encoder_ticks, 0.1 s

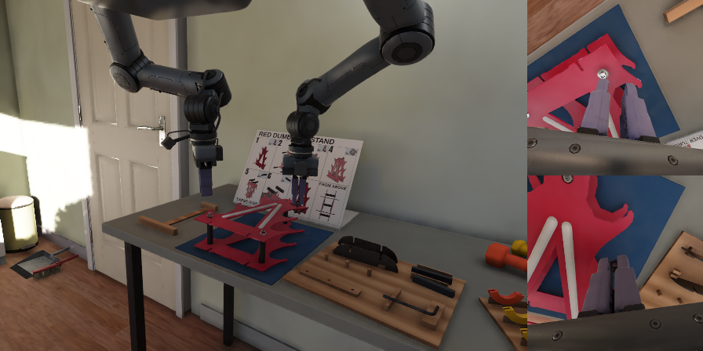R joints 61 18 -103 82 -64 -24 -58, 398 -76 117, -1 0 -100, 50 -87 0, 8. L joints 38 31 -89 116 -82 -55 129, 215 100 151, 5 -2 -100, 66 75 2, 17. Torso joints 652. Base. Camera -415 -477 400, 82 52 -24, 54 -84 4
2744,2255,871,2982,1322,1780,1384,8,2478,2403,1032,3372,1112,1427,3519,17,652,0,0,2048

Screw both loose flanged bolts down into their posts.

2755,2168,872,2866,1321,1816,1333,0,2537,2364,961,3334,1153,1480,3722,17,651,0,0,2048
